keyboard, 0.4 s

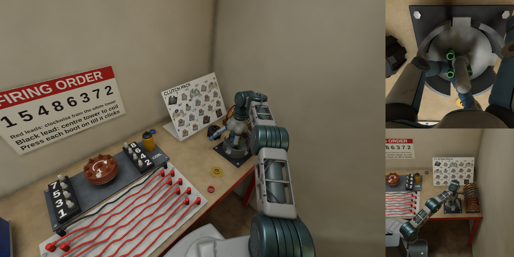R 212 645 656, -8 100 -4, -6 -4 -100, 11, tips 0 -16 157, 116 0 144, 0 14 157, -116 0 144. Base. Camera 1565, 0 64 77, 100 0 0

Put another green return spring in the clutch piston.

> f5 s1 x3
